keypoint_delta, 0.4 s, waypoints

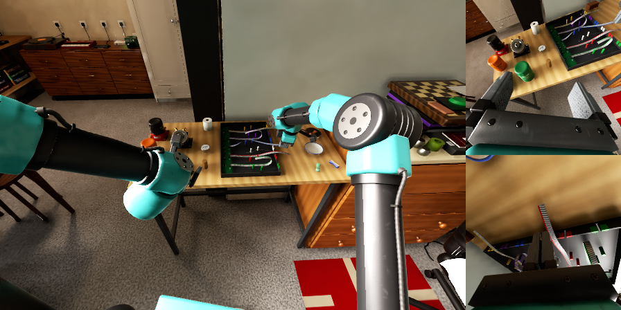R 235 593 689, -5 98 20, -19 19 -96, 2. L -154 435 409, 10 46 88, 89 36 -29, 94. Camera 1505, 0 69 72, 100 0 0

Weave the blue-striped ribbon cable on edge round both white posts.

R461495457530510438518502452 L500500500
